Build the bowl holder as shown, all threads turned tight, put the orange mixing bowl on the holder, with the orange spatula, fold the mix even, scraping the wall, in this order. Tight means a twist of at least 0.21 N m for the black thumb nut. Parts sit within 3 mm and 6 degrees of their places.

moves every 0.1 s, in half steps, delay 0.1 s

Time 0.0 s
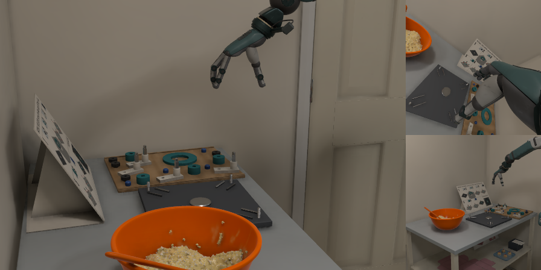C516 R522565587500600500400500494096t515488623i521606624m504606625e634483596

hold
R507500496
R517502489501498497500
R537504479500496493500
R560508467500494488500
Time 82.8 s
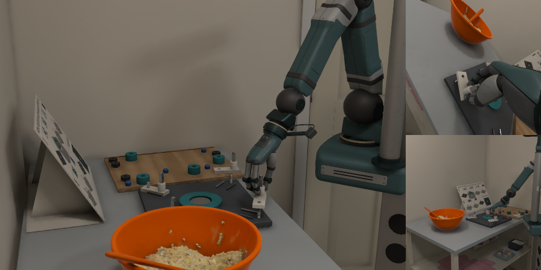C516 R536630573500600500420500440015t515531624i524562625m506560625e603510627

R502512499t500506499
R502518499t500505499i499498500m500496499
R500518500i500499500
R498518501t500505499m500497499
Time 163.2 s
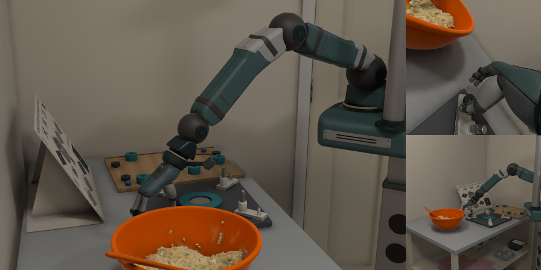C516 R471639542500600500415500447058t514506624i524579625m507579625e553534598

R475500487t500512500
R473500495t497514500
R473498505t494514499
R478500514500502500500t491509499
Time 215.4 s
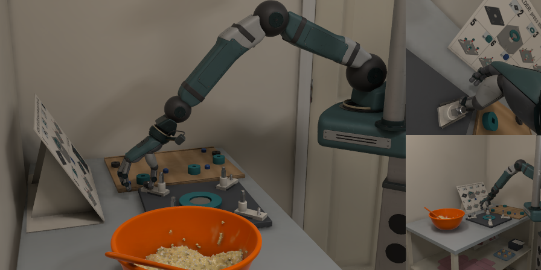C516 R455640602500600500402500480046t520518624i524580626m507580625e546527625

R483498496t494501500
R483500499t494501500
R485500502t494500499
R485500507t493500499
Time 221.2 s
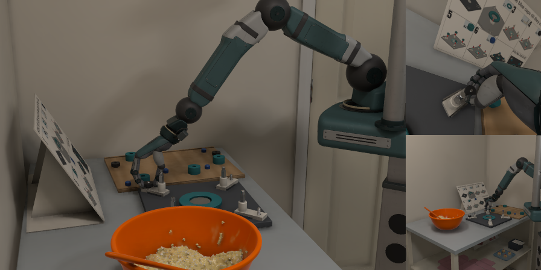C516 R460640607498598481400500508020t512529624i524564625m506564624e548523628

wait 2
R500500500t507521493i498489497m500490497
Rt502505499i500497499m500498499
Rt500499500i500502500m500501500
Rt500497500i500504500m500503500
Rt500497500i500504500m500504500
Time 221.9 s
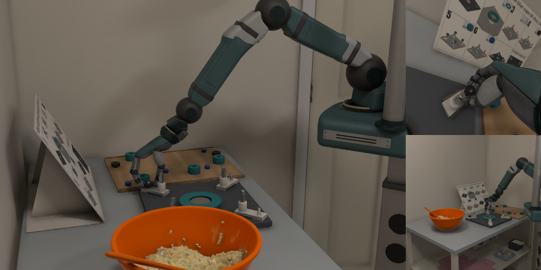C516 R460640607498598481400500508025t511526624i524566625m506566624e548523628

R500500500i500503500
Rt500498500
Rt502498500
R500500500503496501500t503499500m500500501
R500500500510486501500
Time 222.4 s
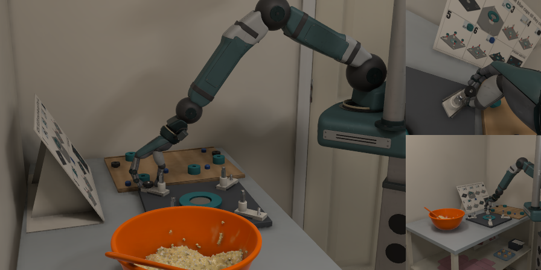C516 R460640607498598481400500508030t511524624i524569625m506569624e548523628

R501498497517476501500m500500501
R501498497523470502500t501501500
R501498497523470502500m500501500
R501500497521470503500
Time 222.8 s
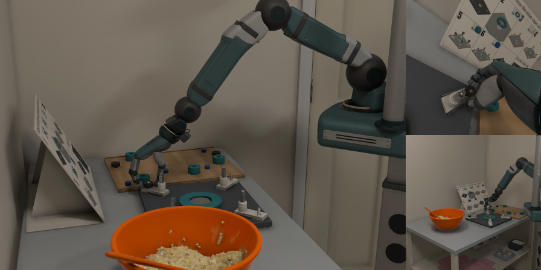C516 R460640607499600492400499493031t514523624i524569625m506569625e548523627

R501500497521470503500
R502500496522470505500
R502500496520470506500
R502500496521470508500
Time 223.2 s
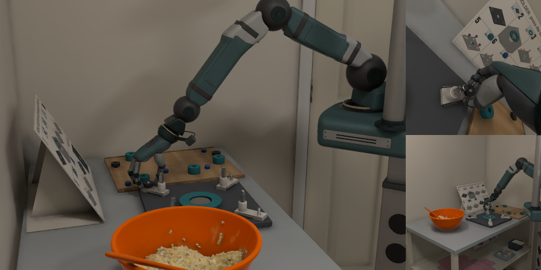C516 R460640607497600507404499472030t514524624i524569625m506570625e548523626

R502500496521470508500
R502500496521470508500
R503500498518474510500
R502500499510486505500
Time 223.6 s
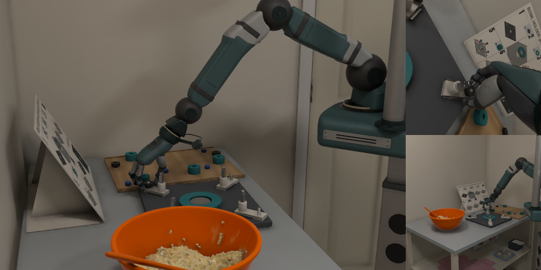C516 R461640607488597521413500451030t514524624i524569625m506570625e548523625

hold
hold
R502500499500500500500t501504500i499495500m500495500
hold
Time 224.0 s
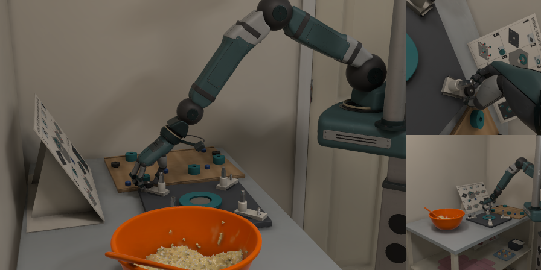C516 R461640607484596524416500446030t514524624i524569625m506570625e548523625

Ri500495500m500495500
Rt500498501i500500499m500495500
Rt501508498i499495498m500496498
Rt502521494i498489497m500491496
Rt504532488i498483495m499486493
Rt503527491i498485496m499487495
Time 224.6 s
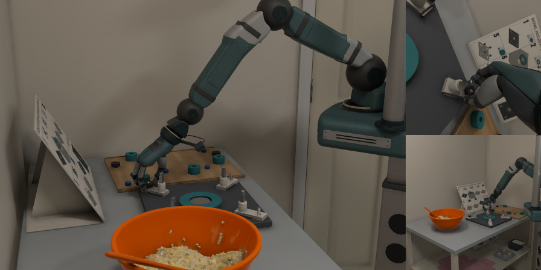C516 R461640607484596524416500446022t515528624i524565625m506564625e549523625

R500500500497504499500i498484495
R498498501490514495500
R498498504483524492500t504527490i498485495
R498498504480528491500
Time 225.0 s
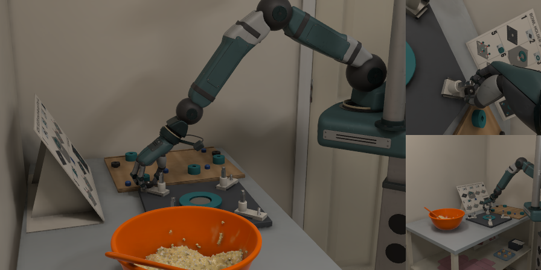C516 R461640607488597521413500451021t513528624i524564625m506564625e548523625

R498498504480530491500t506530489i497485495m500486494
R499498506479532492500t508532487i497484494m500485493
R499498506479532492500
R499500506478532495500t510532487
